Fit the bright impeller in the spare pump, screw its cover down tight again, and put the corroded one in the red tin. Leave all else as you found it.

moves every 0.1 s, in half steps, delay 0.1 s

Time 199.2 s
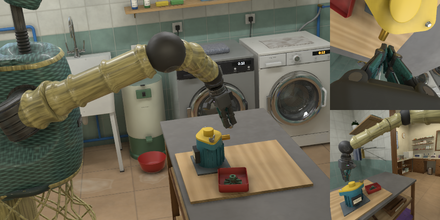C521 R549684694524596513456498590003e497581585

R451498538475430523500
R451498536480436521500
R457498534483442518500
R462498529490454511500e505510535
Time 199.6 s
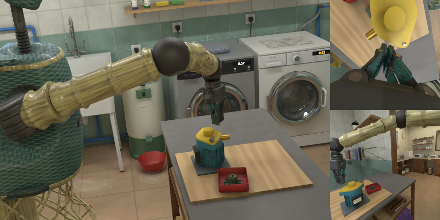C521 R539683702504600503418502557003e500587594

R474498521496468505500
R486498510499484502500
hold
hold
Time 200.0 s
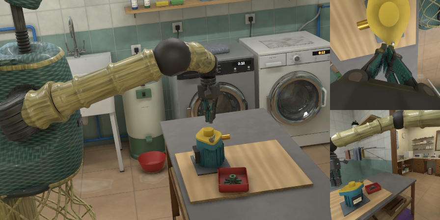C521 R534683705500600500408500539003e500588597

hold
R486500491
R472502482
R471504479
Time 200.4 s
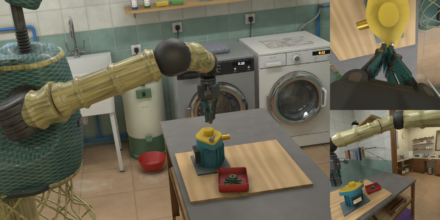C521 R532683704500600500408500539003e500587595

R476506483
R486506493
R496506499
R500508500
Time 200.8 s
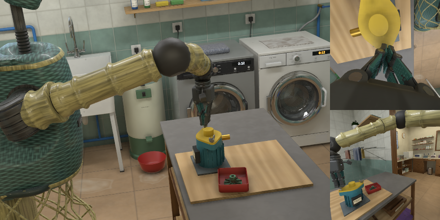C521 R528685701500600500408500539003e500587592

R500508500
R500508500
R500508500
hold
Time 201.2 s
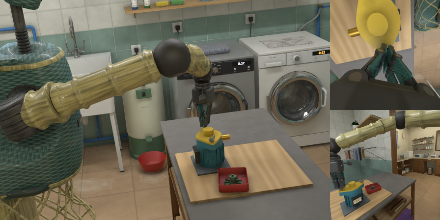C521 R528686701500600500408500539003e500587593

hold
R500506500500544500500
R500506500498588499500
R500506500498606499500e488464521
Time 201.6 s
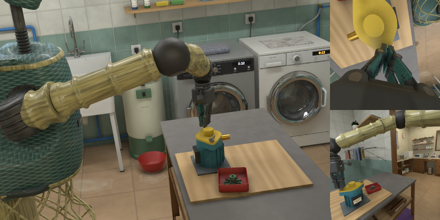C521 R528686701500600500425500566003e499585594

R500506500500606500500
R500508500500606500500e487462525
R500508500498608499500e486460529
R499508502498610499500e483460530
